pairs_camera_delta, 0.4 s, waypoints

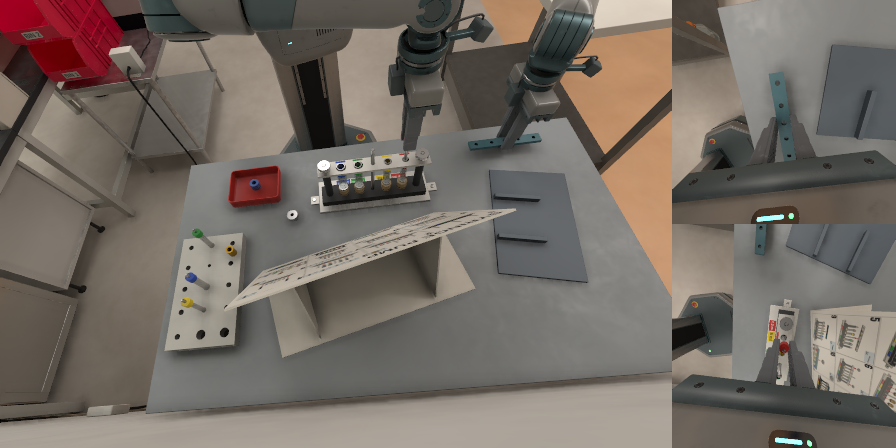R 144 -167 608, 10 46 88, 7 88 -46, 16. L 421 -210 765, 10 45 89, 7 88 -46, 23. Camera 659, -10 -46 -88

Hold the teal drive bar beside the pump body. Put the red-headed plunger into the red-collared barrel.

R: position x=+4 y=+18 z=+35 rotation rx=+0.0 ry=+0.1 rz=+0.0 grip=-16 | L: position x=+0 y=+0 z=+0 rotation rx=+0.0 ry=+0.1 rz=+0.0 grip=-10
